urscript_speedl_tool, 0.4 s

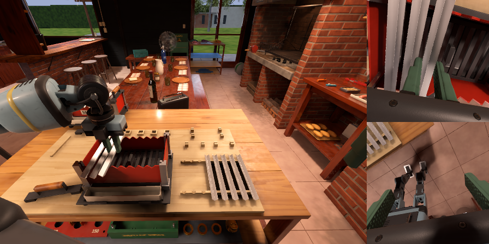R 338 192 155, 0 100 0, 96 0 -29, 110. L -235 365 374, 0 100 0, 100 0 1, 19. Base. Head 17 34. Camera 526, 0 56 83, 100 0 0

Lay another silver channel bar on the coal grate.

speedl(in_tool([0.000, 0.000, 0.000, 0.00, 0.00, 0.00]), a=5) # right
rq_move(0) # right
speedl(in_tool([0.000, 0.001, 0.001, 0.00, 0.00, 0.00]), a=5) # left
rq_move(176) # left
set_base([0.000, 0.000, 0.000])
set_head([0.00, 0.00])
